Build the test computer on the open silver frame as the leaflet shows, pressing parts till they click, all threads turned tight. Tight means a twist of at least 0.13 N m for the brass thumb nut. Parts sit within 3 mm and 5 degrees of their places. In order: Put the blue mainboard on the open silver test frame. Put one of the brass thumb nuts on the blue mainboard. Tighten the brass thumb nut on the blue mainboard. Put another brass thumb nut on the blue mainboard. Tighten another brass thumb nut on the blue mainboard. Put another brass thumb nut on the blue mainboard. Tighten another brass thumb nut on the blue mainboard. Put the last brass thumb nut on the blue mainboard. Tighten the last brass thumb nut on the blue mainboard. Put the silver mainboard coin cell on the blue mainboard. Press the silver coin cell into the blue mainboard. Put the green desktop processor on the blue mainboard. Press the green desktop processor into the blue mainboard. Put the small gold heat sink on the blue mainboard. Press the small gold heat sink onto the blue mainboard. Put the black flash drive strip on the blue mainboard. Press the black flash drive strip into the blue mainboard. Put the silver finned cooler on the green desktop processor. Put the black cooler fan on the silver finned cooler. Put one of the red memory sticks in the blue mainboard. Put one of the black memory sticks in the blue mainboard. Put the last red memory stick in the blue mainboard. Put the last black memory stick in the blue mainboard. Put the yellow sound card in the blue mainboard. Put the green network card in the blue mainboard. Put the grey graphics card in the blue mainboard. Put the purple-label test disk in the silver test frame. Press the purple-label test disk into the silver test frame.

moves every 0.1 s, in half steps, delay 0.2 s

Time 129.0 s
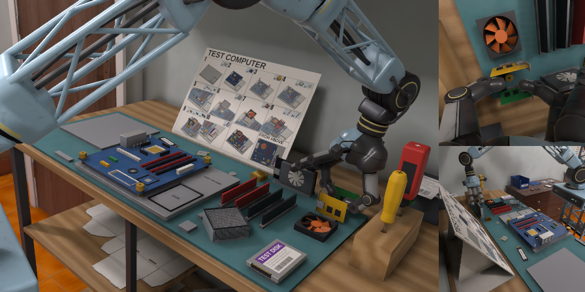C523 R578615457482598505444486582025t500475658i530625657m500523660r470622659e505495398

R499508499499500499500
R499518499
R500528500
R500532500
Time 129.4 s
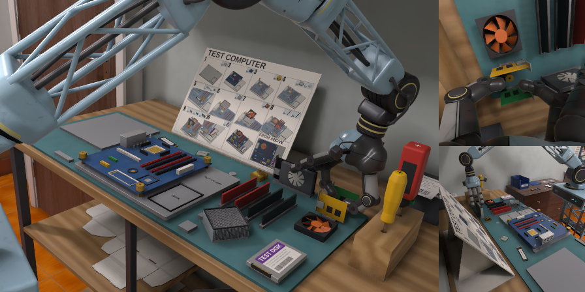C523 R578616457482598504444486582025t500475658i530625657m500523660r470622659e505495398

R500526500
R500516500
hold
R500504500
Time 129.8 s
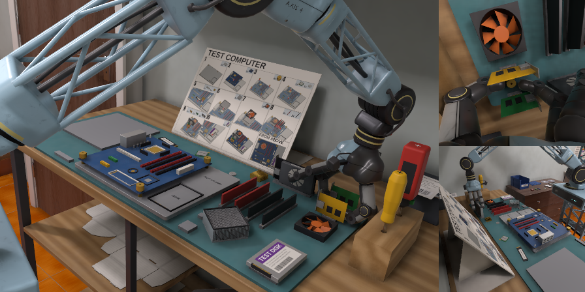C523 R578622457482598504444487582025t500475658i530625657m500523660r470622659e507497399

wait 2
Rt500501500m500498500r500503497
Rt500505500m500495500
hold
Rm500495500r500503497
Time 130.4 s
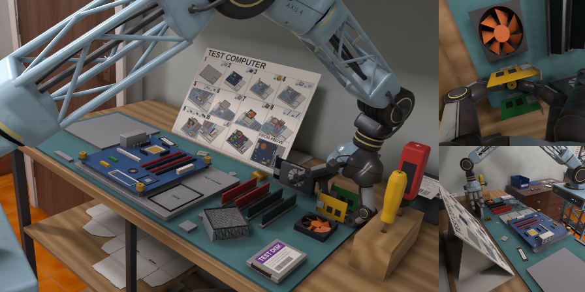C523 R578623457482598504444487582024t500475658i530625657m500523660r470622659e507498399

Rt500503500m500495500
Rt500499500m500499499
R500500500t500501499i500496503m500496498r500502498
Rt500503498i500493506m500493496r500498502
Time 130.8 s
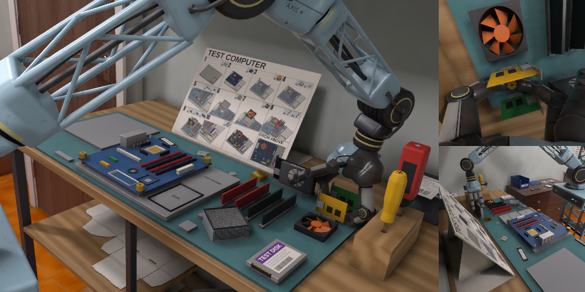C523 R578623457482598504444487582015t500479658i530625657m500518660r470621660e507498399

Rt500504497i500493506r500494505
Rt500505498i500492506m500492497r500492506
Rt500505498i500492506r500492506
Ri500492506r500494504
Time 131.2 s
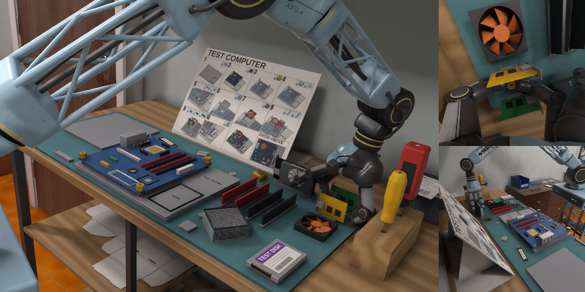C523 R578623457482598504444487582014t500479657i530619661m500516659r470618663e507498399

Rt500505498i500492505r500494504
Ri500492505r500495503
R500498500i500492505m500492496r500495503
R500486500i500492505r500496502
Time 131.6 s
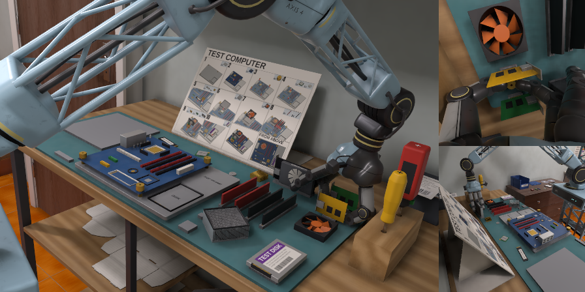C523 R578623457482598504444487582013t500480657i530610668m500516660r470609669e507498399

R500472500i500492504r500496502
R500458500r500496502
R500450500r500495502
R500446500i500497501r500495502
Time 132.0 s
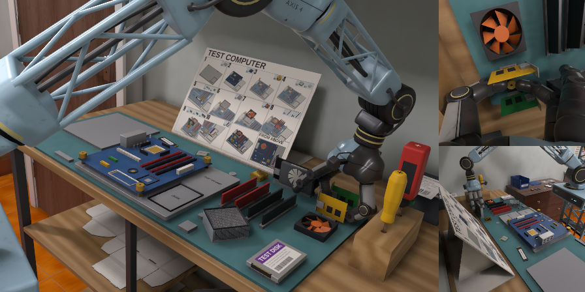C523 R578621457482598504444487582013t500480657i530600674m500516660r470604672e506496398

R497446500
R497446500r500496502
R493448504500498500500
R480458514500496500500
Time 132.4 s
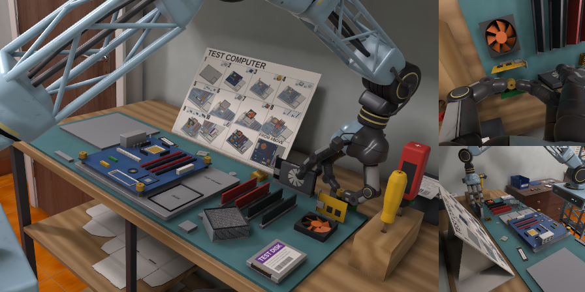C523 R578610457483598504444487582013t500480657i530595676m500516660r470598675e503492397

R463468524500494500500
R437482541499492501500
R417494554499488501500
R402504562500486500500
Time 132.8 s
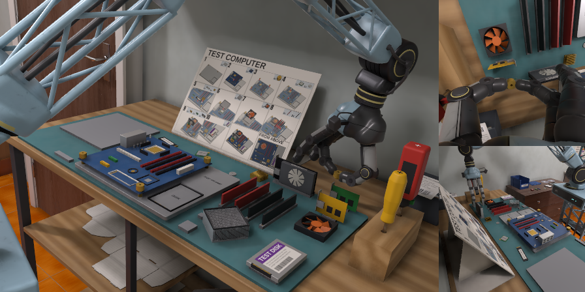C523 R574600460483598504442487580013t500480657i530595676m500516660r470595676e498487397

R399506565500486500500
R396506565500486500500
R396506568500484500500
R395506567500484503500e462484533
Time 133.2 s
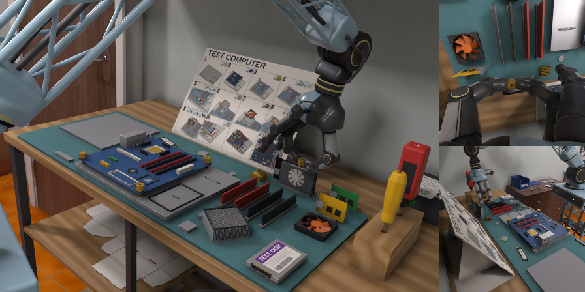C523 R554600473483598502435487575013t500480657i530595676m500516660r470595676e490481401

R398506567500486503500
R398506567500486500500
R396508568500484500500t500504499m500494498r500499500
R395508567501484501500t500502499i500502499m500497499r500502499
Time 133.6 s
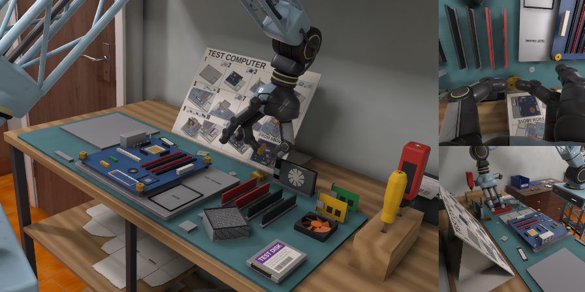C523 R532602487482598500427487567013t500480657i530595676m500516660r470595676e482477408

R398508567501486501500i500505498r500505497
R398504567501486501500i500506497m500496498r500507497
R398506567500484500500i500506497r500507497
R398508567500484500500i500505498r500505497
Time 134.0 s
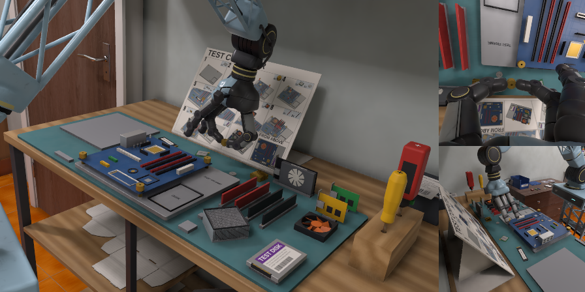C523 R510604502482598498420487558014t500480658i530597675m500517660r470596676e475476416

R396508565501486501500i500504498r500503498
R396506565501486501500
R399506565500486500500
R404506561500486500500
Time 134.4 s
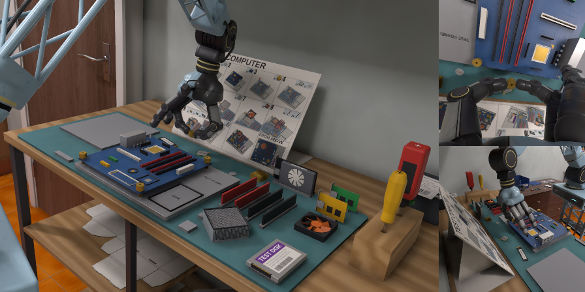C523 R488605517482598496414487548014t500480657i530604672m500517660r470603672e469478425

R414506554501488501500
R431508543501490501500
R450510534503492500500
R471516519
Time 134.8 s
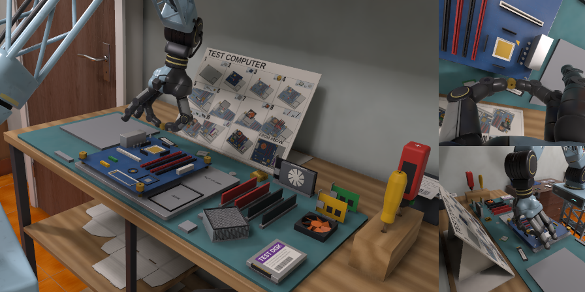C523 R467607530483598494409487540014t500480657i530604671m500517660r470604671e463481435

R487516507
hold
R500502500
R501500499500498500500
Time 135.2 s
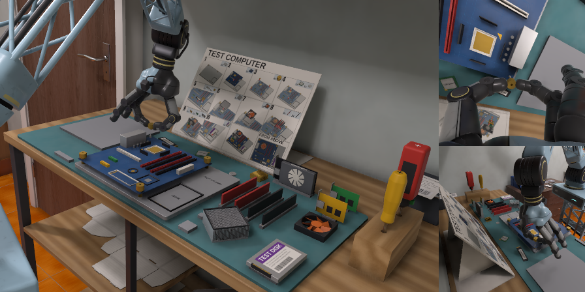C523 R460610535483598494408486536014t500480657i530604671m500517660r470604671e461484439

R501500499
hold
R500500500
R500506500499500499500
